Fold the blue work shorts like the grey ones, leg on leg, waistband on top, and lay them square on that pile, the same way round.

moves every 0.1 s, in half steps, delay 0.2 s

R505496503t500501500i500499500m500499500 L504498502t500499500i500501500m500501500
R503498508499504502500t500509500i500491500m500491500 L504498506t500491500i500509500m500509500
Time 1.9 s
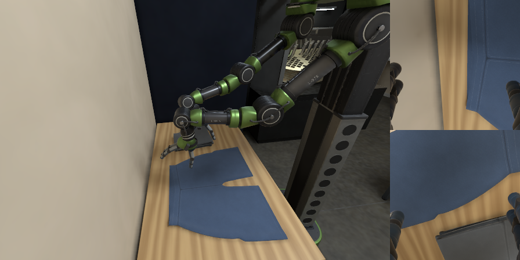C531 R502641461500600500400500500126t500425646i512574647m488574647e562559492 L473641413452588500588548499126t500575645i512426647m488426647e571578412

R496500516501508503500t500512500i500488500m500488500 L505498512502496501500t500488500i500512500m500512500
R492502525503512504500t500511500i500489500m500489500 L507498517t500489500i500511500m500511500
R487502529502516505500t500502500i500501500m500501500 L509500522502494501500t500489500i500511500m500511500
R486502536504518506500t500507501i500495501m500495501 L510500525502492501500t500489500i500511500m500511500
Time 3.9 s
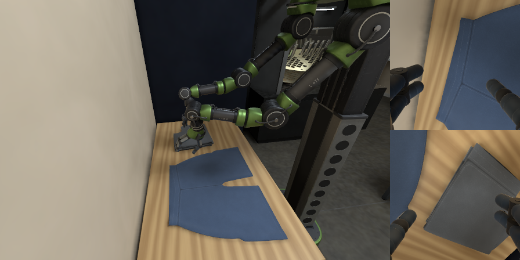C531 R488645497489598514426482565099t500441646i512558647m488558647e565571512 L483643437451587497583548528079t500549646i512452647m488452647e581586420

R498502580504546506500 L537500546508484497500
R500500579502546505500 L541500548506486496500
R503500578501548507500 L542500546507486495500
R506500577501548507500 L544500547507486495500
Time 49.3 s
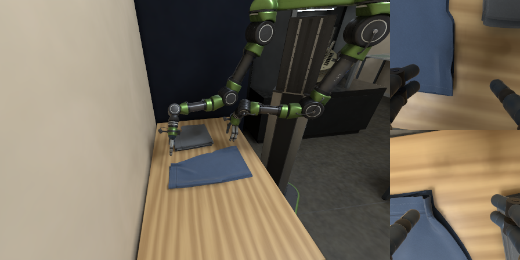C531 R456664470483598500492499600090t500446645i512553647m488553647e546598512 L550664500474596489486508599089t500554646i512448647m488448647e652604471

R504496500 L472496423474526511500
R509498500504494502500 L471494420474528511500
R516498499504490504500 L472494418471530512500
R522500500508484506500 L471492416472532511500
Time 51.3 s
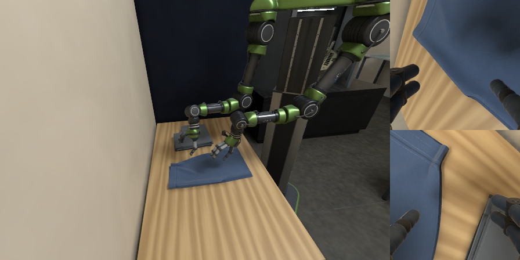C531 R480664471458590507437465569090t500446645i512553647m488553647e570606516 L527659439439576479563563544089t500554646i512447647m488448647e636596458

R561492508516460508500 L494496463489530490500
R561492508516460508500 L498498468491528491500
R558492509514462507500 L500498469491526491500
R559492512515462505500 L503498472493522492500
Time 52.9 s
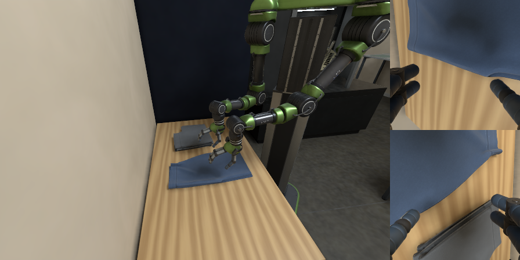C531 R512660477446584495416445496090t500446645i512553647m488553647e597608531 L525659426443582493581558510089t500554646i512447647m488448647e626589451

hold
hold
hold
hold
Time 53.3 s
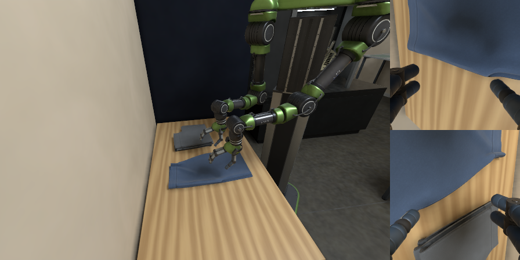C531 R515659478446584494417445490090t500446645i512553647m488553647e599607533 L525659427443582493581558510089t500554646i512447647m488448647e626589451

hold
R503498499 L504498500 B500500499
R504498497 L505498498 B500501498
R503498495500498500500 L506498496 B501501497
R503498495 L507498495500498500500 B501501496
R504498493 L508498493 B501501495
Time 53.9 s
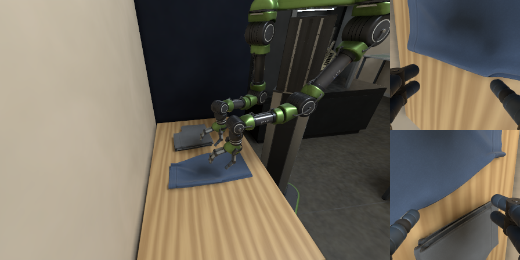C531 R515659478446584494417446490090t500446645i512553647m488553647e599607533 L525659427443582493581558510089t500554646i512447647m488448647e626589451

R505498491500496500500 L509498491500496500500 B501502493
R505498489 L512498490500496500500 B501502492
R504498488500496500500 L514498489500496500500 B501502492
R505498487499496502500 L514498489500496500500 B502502491
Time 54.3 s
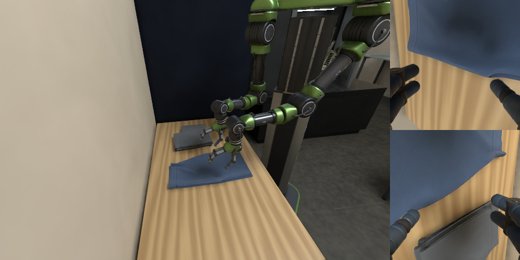C531 R515659479446584494417446490090t500446645i512553647m488553647e599607533 L525659427443582493581558509089t500554646i512447647m488448647e626590450

R505498485499494502500 L515498488500494500500 B502503490
R505498482500494500500 L514498485500494500500 B502503489
R505498480500492500500 L518498482500494500500 B502503488
R506498479500492500500 L520498483500494500500 B502503487
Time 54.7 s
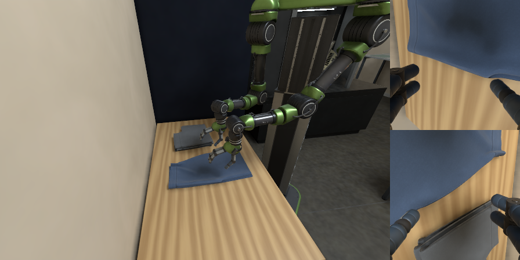C531 R515659479446584494417445490090t500446645i512553647m488553647e599607533 L525659427443582493581557509089t500554646i512447647m488448647e626591449

R506498479500492500500 L521500481500492500500 B503503486
R507498477500492500500 L521498481500492500500 B503504485
R507500477500492500500 L521498477500492500500 B503504484
R509498473500492500500 L523498476500490500500 B503504483
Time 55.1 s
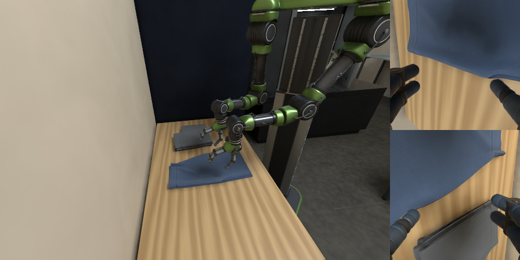C531 R514659479446584494417445490090t500446645i512553647m488553647e599608532 L525659427443582493581557509089t500554646i512447647m488448647e626592447

R507498472500492500500 L523498476500490500500 B503504483
R507498472500490500500 L525500477500490500500 B503505482
R506498470500490500500 L526498475499490502500 B503505481
R509498469500490500500 L527498473499490502500 B503505481
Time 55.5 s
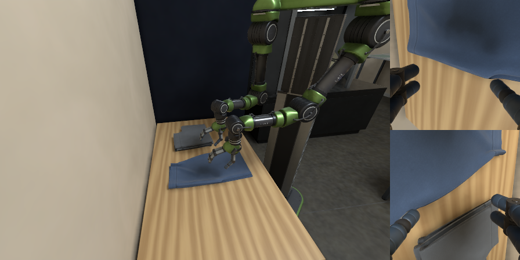C531 R514659479446584495417446491090t500446645i512553647m488553647e600608532 L525659427443582493582557509089t500554646i512447647m488448647e627594445

R507498468500490500500 L528498472500490500500 B504505480
R510498467500488500500 L528498472500490500500 B504505479
R508498466499488502500 L529498470500488500500 B504505479
R508498466497488501500 L531500469500488500500 B504506479
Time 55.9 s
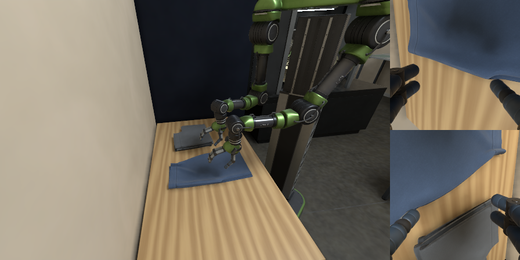C531 R514659480446584495417446491090t500446645i512553647m488553647e600608531 L524659428443582494581558509089t500554646i512447647m488448647e627596443

R509498464498488499500 L530498468500488500500 B504506478
R510498462500488500500 L531498469500488500500 B504506477
R510498462500488500500 L531498469500488500500 B504505477
R508500462500488500500 L532500467500486500500 B504506477
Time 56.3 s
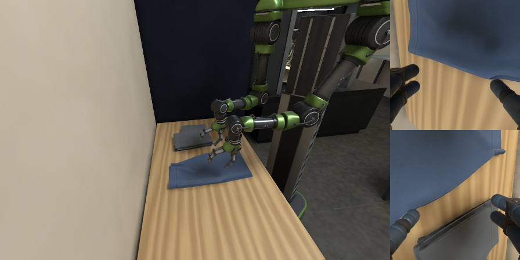C531 R514659480446584494417446491090t500446645i512553647m488553647e601608531 L524659428443582494581557509089t500554646i512447647m488448647e628598440

R508500462500486500500 L531500466500486500500 B504506476
R509498460500486500500 L532500467500488500500 B504506476
R509498460500486500500 L533498465500488500500 B504506476
R509498460500486500500 L533498465500486500500 B505506475
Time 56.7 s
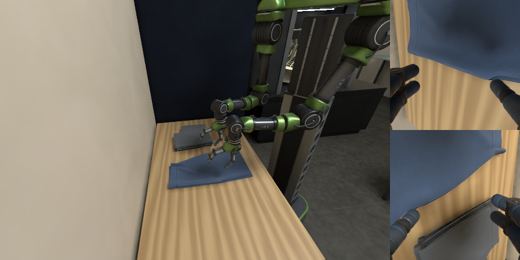C531 R514659480446584495417446491090t500446645i512553647m488553647e601608530 L524659428443582494581557509089t500554646i512447647m488448647e628600438

R511498461500486500500 L533498465500486500500 B505506475
R509498460500486500500 L532498464499486502500 B504506476
R509498460500488500500 L533500465499486502500 B504506476
R509498460499488502500 L533498465500486500500 B505506475
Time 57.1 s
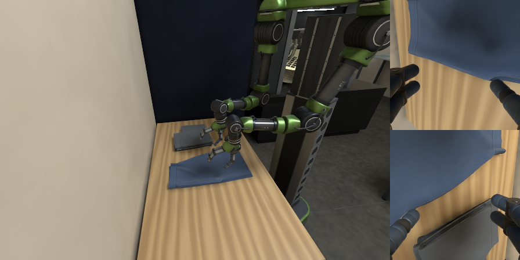C531 R514659480446584495417446491090t500446645i512553647m488553647e602608529 L524659428443582494582557509089t500554646i512447647m488448647e628602435

R509498460498486499500 L533498465500488500500 B505507475
R509500460498486499500 L532498464500488500500 B504507475
R509498460500486500500 L533500465500488500500 B504506475
R511498461500486500500 L535500466500486500500 B504506476
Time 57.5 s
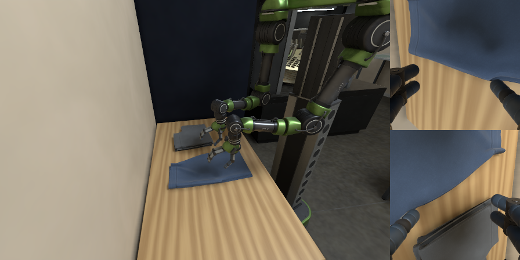C531 R514659480446584495417446491090t500446645i512553647m488553647e603608528 L524659428443582494581558509089t500554646i512447647m488448647e628603432

R508498462500488500500 L532498467498486499500 B504506476
R508498462500488500500 L532498467498486499500 B504506476
R508500462500488500500 L531498466500488500500 B505506477
R508500462500486500500 L531500466500488500500 B504506477
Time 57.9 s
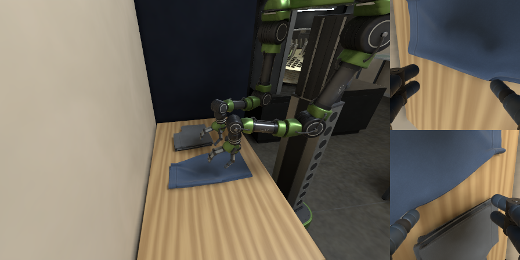C531 R514659480446584495417446491090t500446645i512553647m488553647e604608527 L524659428443582494581557509089t500554646i512447647m488448647e628605429

R507498463500486500500 L531500466500488500500 B504505477
R509498464499488502500 L530498468499488502500 B504505478
R508498466499488502500 L531498469500488500500 B504506479
R508500466498488499500 L529498470500488500500 B504506479
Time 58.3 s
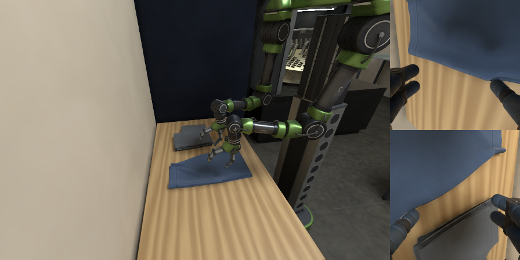C531 R514659480446584495417446491090t500446645i512553647m488553647e604608525 L524659428443582494581557508089t500554646i512447647m488448647e628606426

R509498464500488500500 L529500470500488500500 B504505479
R508498466500490500500 L526500471500488500500 B503505480
R507498468500490500500 L525500472500488500500 B503505480
R506498470500490500500 L526498475500490500500 B504505481
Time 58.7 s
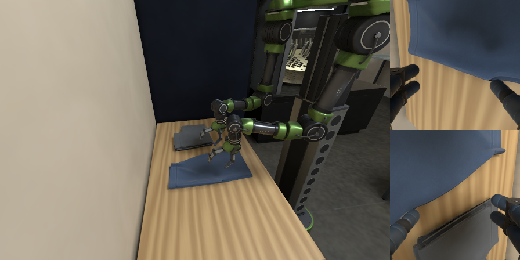C531 R514659480446584495417445491090t500446645i512553647m488553647e605608524 L524659428443582494581557509089t500554646i512447647m488448647e628607424

R506498471500490500500 L526498475499490502500 B504504482
R506500471500490500500 L524500474500490500500 B503504483
R506500474498490499500 L523500476500490500500 B502504484
R508498475498490499500 L522498478500492500500 B503504484
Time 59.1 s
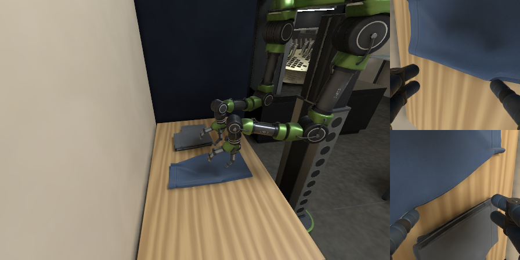C531 R514659480446584495417445491090t500446645i512553647m488553647e605608523 L524659428443582494581558509089t500554646i512447647m488448647e627608421

R508498475500492500500 L522498480500492500500 B503504485
R506498476500492500500 L519498480498492499500 B502504486
R505500478500494500500 L517498480500492500500 B502503487
R505498480499494502500 L518498482499494502500 B502503488
